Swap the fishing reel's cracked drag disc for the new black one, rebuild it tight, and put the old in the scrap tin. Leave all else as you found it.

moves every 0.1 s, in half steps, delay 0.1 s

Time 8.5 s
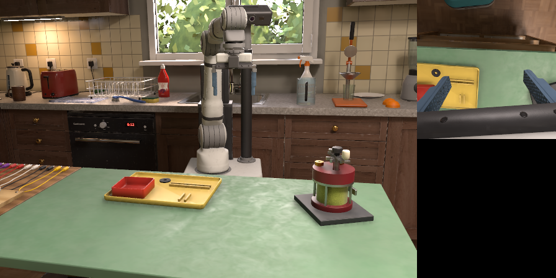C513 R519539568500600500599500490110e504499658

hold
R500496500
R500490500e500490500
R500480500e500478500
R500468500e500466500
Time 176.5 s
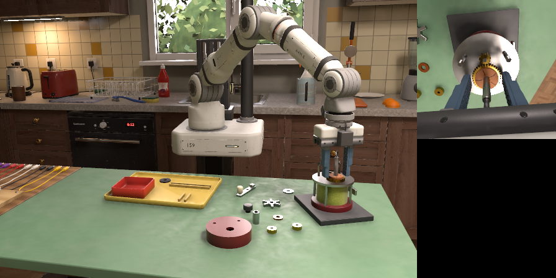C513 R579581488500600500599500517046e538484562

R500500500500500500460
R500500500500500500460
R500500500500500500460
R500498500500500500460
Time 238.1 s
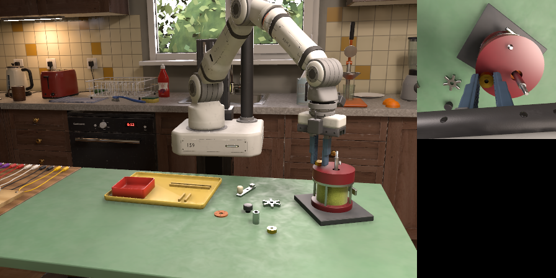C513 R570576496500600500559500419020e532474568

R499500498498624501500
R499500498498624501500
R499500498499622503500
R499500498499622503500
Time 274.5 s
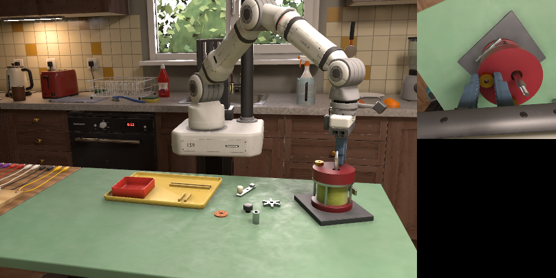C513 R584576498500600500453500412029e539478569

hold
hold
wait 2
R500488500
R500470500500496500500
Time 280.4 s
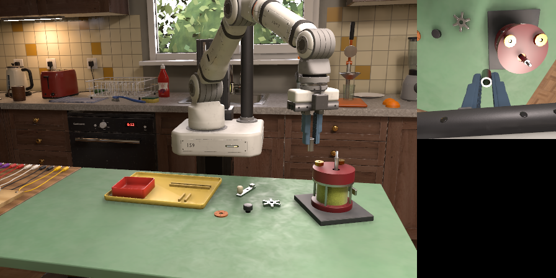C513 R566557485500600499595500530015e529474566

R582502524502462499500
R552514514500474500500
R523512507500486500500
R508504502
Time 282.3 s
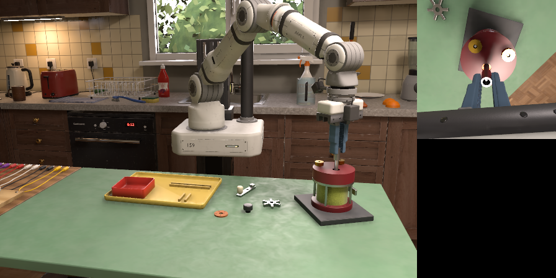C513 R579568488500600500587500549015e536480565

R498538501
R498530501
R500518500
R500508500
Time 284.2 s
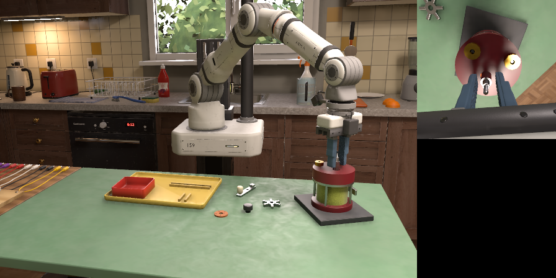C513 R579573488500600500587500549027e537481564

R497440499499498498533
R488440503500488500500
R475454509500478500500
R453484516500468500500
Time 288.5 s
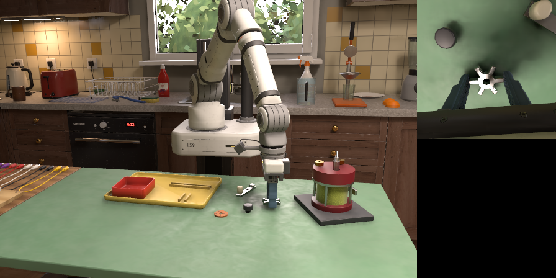C513 R540602500500600500504500600051e520475563

R520376494500402500500
R531376489501396502500
R550382485501396502500
R565392480500396500500
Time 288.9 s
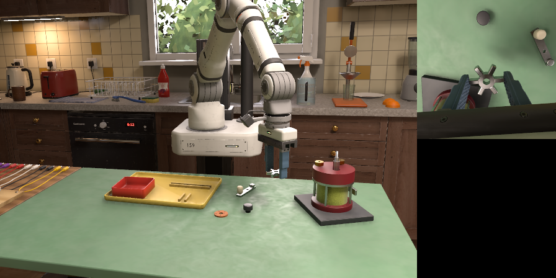C513 R545578499500600500441500581051e520466572

R583410473502396499500
R598428468502396499500
R611458465502396499500
R613484465500402500500
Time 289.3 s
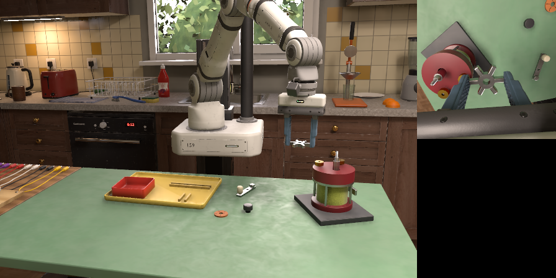C513 R563560493500600500402500520051e528470571

R588512474499420498500
R556526483499444498500
R523520492499470498500
hold
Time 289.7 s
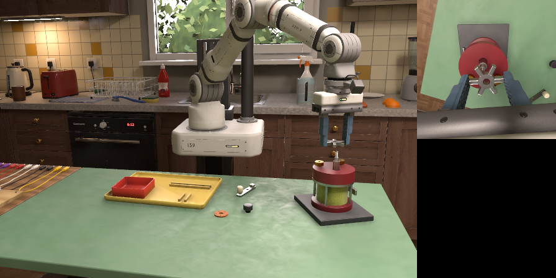C513 R578562489500600500405500470051e535478566

hold
hold
hold
hold
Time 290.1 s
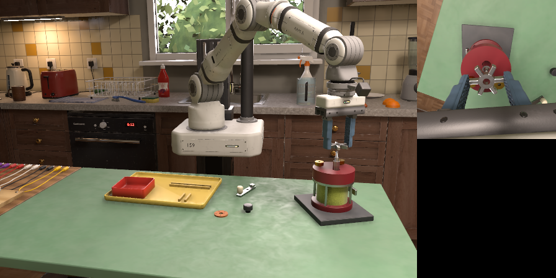C513 R579563488500600500405500468051e535478566

R500510500
R500520500
R500528500
R500526500
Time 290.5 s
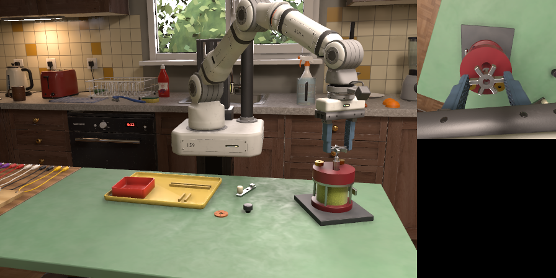C513 R579566488500600500405500468051e536479566

R498522501
R500516500
R500510500
hold
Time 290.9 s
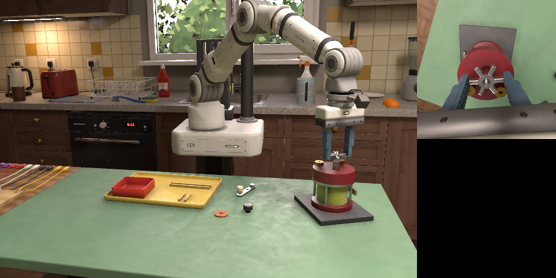C513 R579570488500600500405500468051e536480565

hold
R500500500500546500500
R500500500500594500500
R500500500500618500500
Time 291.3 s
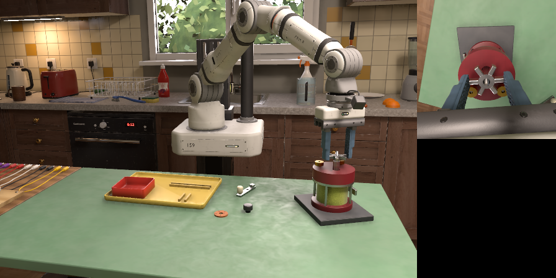C513 R579570488500600500401500488051e536480565

R500500500500620500500
R500500500500620500500
R500500500500620500500
R500500500500620500500
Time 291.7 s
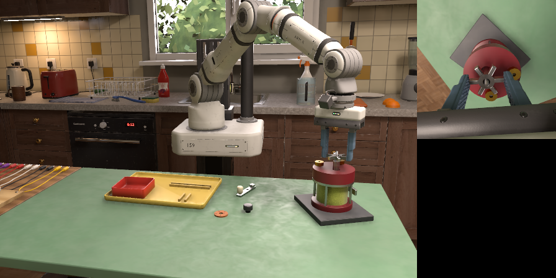C513 R579570488500600500432500573051e536480565

R500500500500620500500
R500500500500620500500
R500500500500622500500
R499500498500622500500
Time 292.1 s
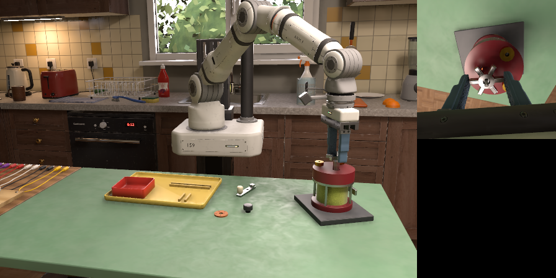C513 R579570488500600500510500600051e536480565

R499500498500620500500
R499500498501620502500
R499500498501620502500
R499500498500620500500
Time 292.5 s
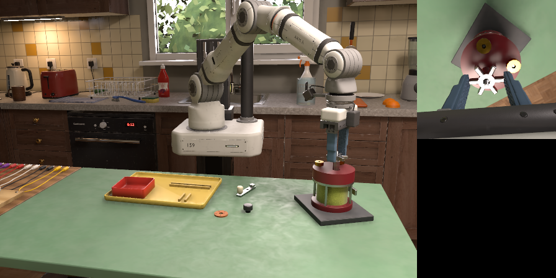C513 R579570488500600500581500559051e536481565

R499500498498620501500
R499500498498622501500
R499500498498622501500
R499500498498620501500
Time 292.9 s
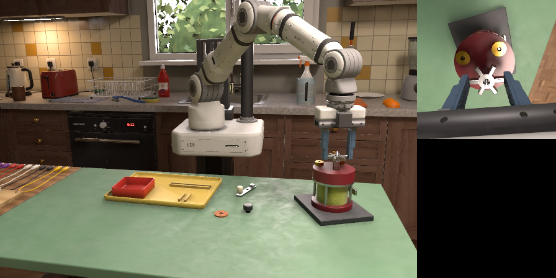C513 R579570488501600500598500479051e536480565

R499500498498620501500
R499500498499620503500
R499500498501620502500
R499500498501620502500
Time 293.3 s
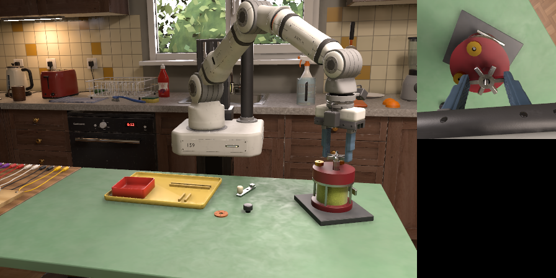C513 R579570488501600500550500413051e536480565

R499500498501620502500
R497500499501620502500
R497500499501620502500
R497500499500622500500
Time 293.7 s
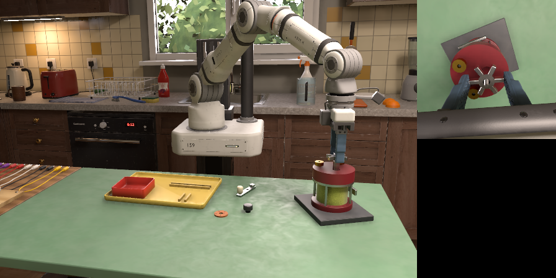C513 R579570488500600500468500405051e536480565

R497500499500614500500
R497500499501574502500
R497500499501530502500
hold
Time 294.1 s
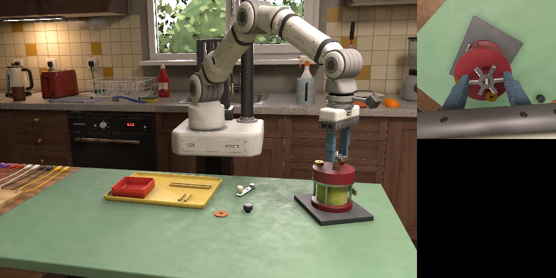C513 R579570488500600500424500435051e536480565

R497500499500500500500
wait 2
R497500499500500500510
R497500499500500500509
hold
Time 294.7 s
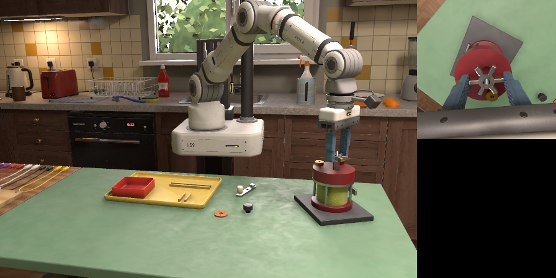C513 R579570488500600500423500436057e536480565

R501500502500498500500
R501500502500490500500
R500498500500450500500
R500498500500408500500
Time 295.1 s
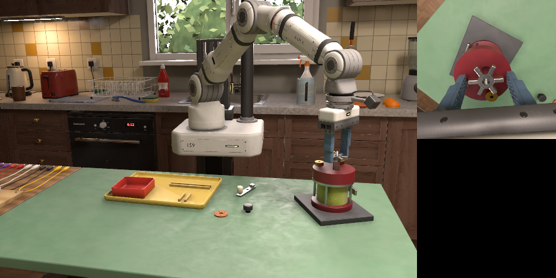C513 R579570488500600500427500432060e536480565

R500500500500382500500
R501500502500376500500
R500500500500374500500
R500498500500376500500
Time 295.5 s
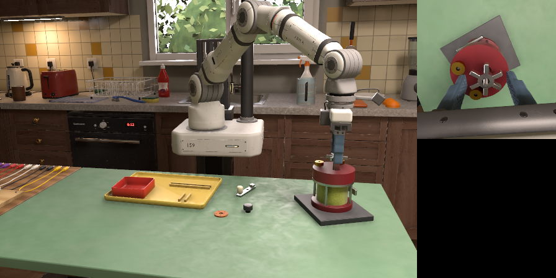C513 R579570488500600500499500400060e536480565

R500500500500376500500
R500500500502376499500
R500500500502376499500
R500500500500376500500
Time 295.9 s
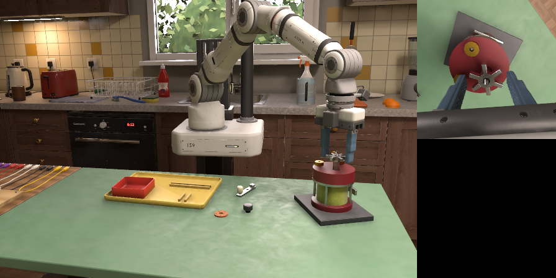C513 R579570488500600500576500435060e536481564

R500500500500376500500
R501498502500374500500
R500498500500374500500
R500498500500376500500
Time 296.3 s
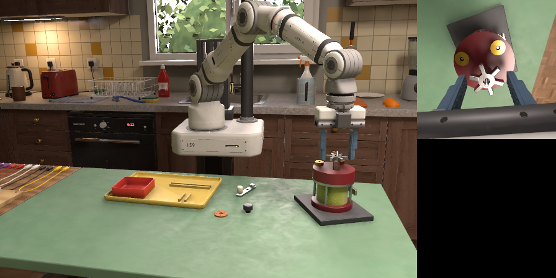C513 R579570488500600500599500517060e536480565

R500500500500376500500
R500500500500376500500
R498500501500376500500
R498500501500376500500
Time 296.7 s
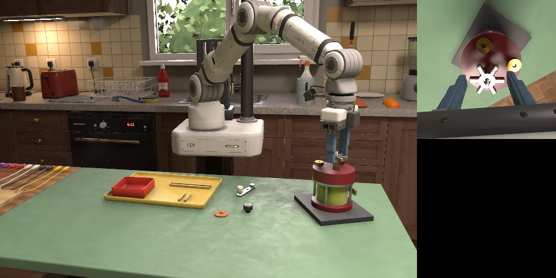C513 R579570488500600500551500586060e536480565

R500500500500376500500
R500500500500376500500
R501500502500374500500
R501498502500374500500
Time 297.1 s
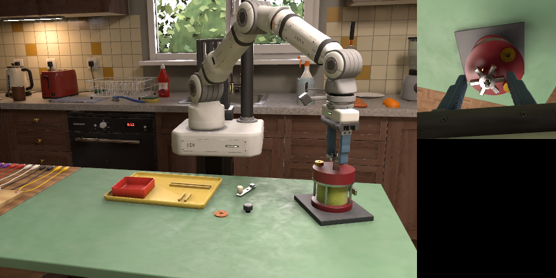C513 R579570488500600500477500597060e536480565

R500498500500376500500
R500500500500384500460
R500500500500424500460
R500500500500468500460
